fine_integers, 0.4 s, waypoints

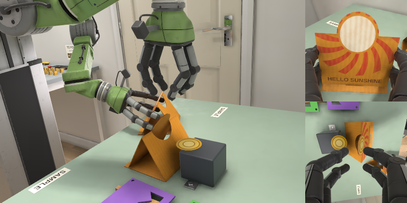R 472 -167 973, -9 4 -99, -93 37 10, 26, tips 19 -21 147, 18 21 147, -18 21 147, -18 -21 147. L 385 27 842, 89 12 -44, 15 -99 2, 126, tips 19 72 146, 18 -70 147, -18 -72 146, -18 70 147. Base. Camera 584 -640 1114, -28 90 -32, 96 26 -9
47221,-16699,97318,17336,-25510,-1322,2598,1852,-2081,14661,1842,2117,14653,-1842,2082,14660,-1842,-2118,14671,38467,2742,84161,-26025,-2052,-16337,12610,1865,7212,14645,1842,-7012,14694,-1842,-7240,14630,-1842,6952,14698,0,0,0

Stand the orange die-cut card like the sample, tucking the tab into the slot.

47196,-16705,97329,17337,-25512,-1302,2605,1852,-2075,14664,1842,2137,14615,-1842,2109,14638,-1842,-2127,14634,37952,2760,83963,-26359,-2089,-15835,11152,1839,6543,14877,1842,-4993,15174,-1842,-6203,14953,-1842,4944,15196,-8,13,-1
